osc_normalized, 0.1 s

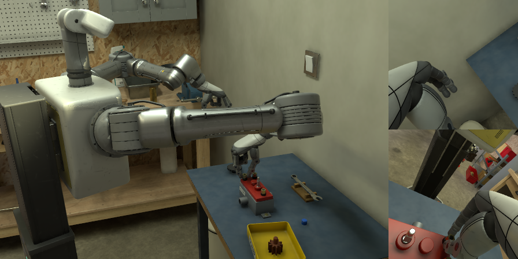R 500 -171 84, 0 -1 -100, -83 55 0, 1, tips 17 38 134, 17 62 135, 7 49 68, -11 46 60. L 603 128 182, 0 0 -100, -95 31 0, 69, tips 12 -8 134, 25 -93 136, 7 -93 135, -11 -43 71. Base. Camera -232 -1016 692, 50 78 -37, 83 -55 -4

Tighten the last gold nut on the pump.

[0.000, 0.000, 0.000, 0.000, 0.001, -0.328, 1.00, 0.000, 0.000, 0.000, 0.000, 0.000, 0.000, 0.000, 0.000, 0.000, 0.000, 0.000, 0.000, 0.000, 0.000, 0.000, 0.000, 0.000, 0.000, -0.33, 0.000, 0.000, 0.000, 0.000, 0.000, 0.000, 0.000, 0.000, 0.000, 0.000, 0.000, 0.000, 0.000, 0.000, 0.000]
